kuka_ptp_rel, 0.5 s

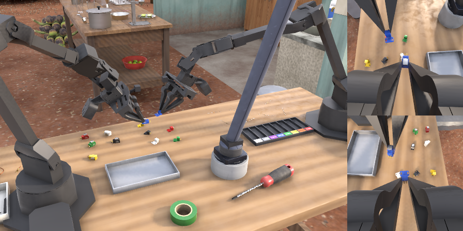R joints 70 30 77 17 42 146, 228 104 899, -1 56 -83, 100 6 3, 10. L joints 49 -16 139 37 39 104, 200 189 898, -4 -54 -84, -99 15 -5, 11. Camera -606 426 1365, 81 -35 -48, -39 -92 0

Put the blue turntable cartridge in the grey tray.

R: PTP_REL {A1 -0.45, A2 1.37, A3 -2.12, A4 9.82, A5 2.58, A6 -20.49}
R: GRIP(4.7)
L: PTP_REL {A1 -0.66, A2 -1.66, A3 4.28, A4 3.82, A5 8.59, A6 -20.79}
L: GRIP(6.4)
